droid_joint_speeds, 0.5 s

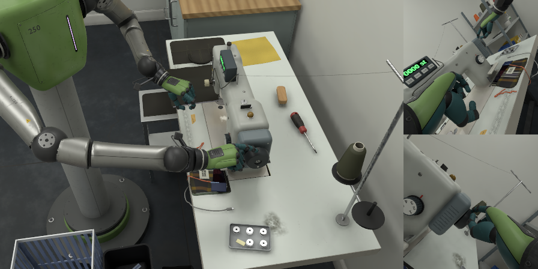R joints 66 5 -76 47 107 -15 -51, 739 129 183, 40 41 -82, 44 70 56, 0, tips 33 78 94, 28 115 119, 6 40 64, -10 37 59, -22 37 55. L joints -27 38 -12 132 -28 -46 61, 412 277 109, 50 7 -86, -85 -10 -51, 12, tips 18 -28 107, 18 -66 108, 6 -44 74, -10 -40 66, -22 -39 59. Camera 1101 -517 1127, -42 53 -74, 78 63 1

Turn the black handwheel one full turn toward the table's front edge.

[-0.47, -0.17, 0.95, -0.10, 0.32, -0.18, -1.33, 1.00, 0.000, 0.000, 0.000, 0.001, -0.011, 0.001, 0.000, 0.000, 0.000, 0.000, 0.000, 0.000, 0.000, 0.000, 0.000, 0.00, 0.00, 0.00, 0.00, 0.00, 0.00, 0.00, 0.87, 0.000, 0.000, 0.000, 0.000, 0.000, 0.000, 0.000, 0.000, 0.000, 0.000, 0.000, 0.000, 0.000, 0.000, 0.000]
